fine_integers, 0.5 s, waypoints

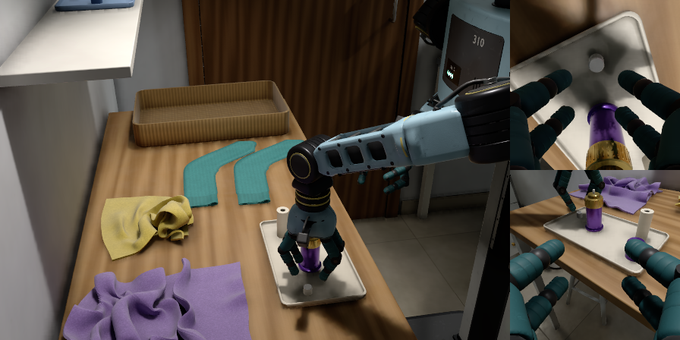R 278 -24 877, 75 63 -21, 65 -76 0, 49, tips 19 -33 131, 19 32 131, -19 33 131, -19 -33 131. L 473 191 835, -1 0 -100, 90 -43 -1, 37, tips 18 26 131, 19 -26 131, -19 -27 131, -19 26 131. Base. Camera 676 950 1466, -12 -87 -48, -99 15 -3
27777,-2376,87708,-20231,-7379,-16350,4859,1902,-3253,13106,1857,3225,13129,-1857,3254,13104,-1857,-3283,13142,47334,19137,83483,-26516,-16779,75,3666,1848,2637,13088,1857,-2649,13103,-1857,-2655,13148,-1857,2637,13135,0,0,0

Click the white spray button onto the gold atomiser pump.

27795,-2373,87699,-20233,-7377,-16350,4887,1902,-3320,13106,1857,3238,13134,-1857,3278,13109,-1857,-3364,13146,47441,19069,80132,-26522,-16760,76,3165,1848,2340,13088,1857,-2351,13115,-1857,-2260,13111,-1857,2278,13097,-11,-5,0
